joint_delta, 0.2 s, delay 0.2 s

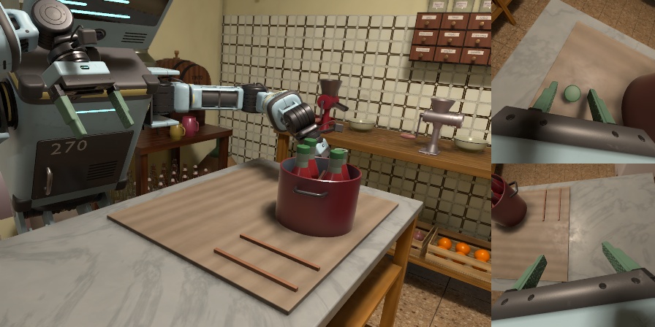R joints 141 40 -75 124 -94 90 65, 472 -109 241, 54 20 -82, 34 -94 0, 105. L joints 120 73 -92 99 -119 66 55, 600 499 42, 53 22 -82, 38 -92 0, 57. Torso joints 353. Base. Camera 1127 -397 393, -67 68 -30, 70 72 6

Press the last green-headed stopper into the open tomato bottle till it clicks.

L500500500500500500500445
